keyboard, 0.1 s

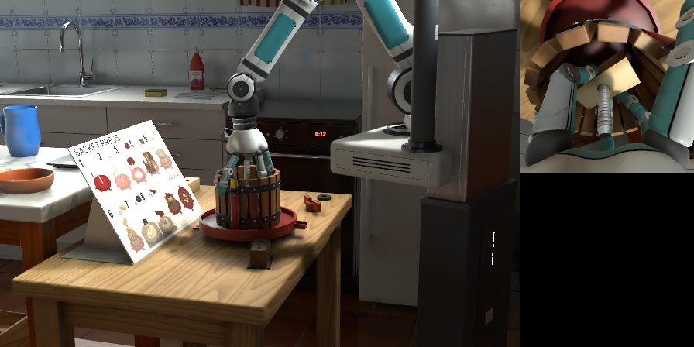R -33 454 1823, 6 100 -1, 95 -6 -29, 37, tips 0 -36 150, 112 -37 129, 12 18 143, -13 18 143, -111 -36 130. Base. Camera 578, 0 23 97, 100 2 0

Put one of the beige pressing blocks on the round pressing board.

> x15 thumb 0 5 -5
